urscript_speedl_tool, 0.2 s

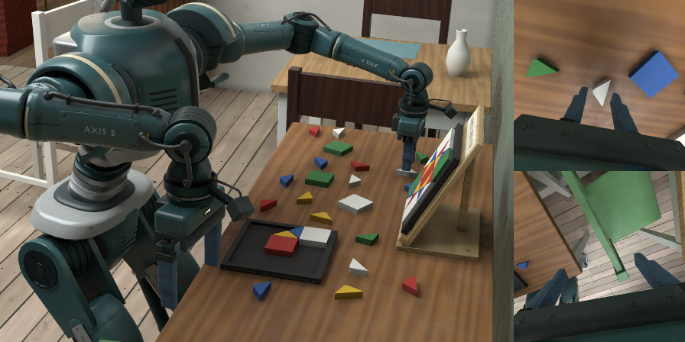R -76 599 967, 0 100 0, -42 0 -91, 110. L 377 783 1801, 1 100 0, -34 0 -94, 38. Base. Camera 818, 1 41 91, 100 -2 0

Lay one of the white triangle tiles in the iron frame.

speedl(in_tool([0.000, 0.000, 0.000, 0.00, 0.00, 0.00]), a=5) # right
rq_move(0) # right
speedl(in_tool([-0.001, -0.001, 0.050, 0.01, -0.01, 0.04]), a=5) # left
rq_move(166) # left
set_base([0.000, 0.000, 0.00])
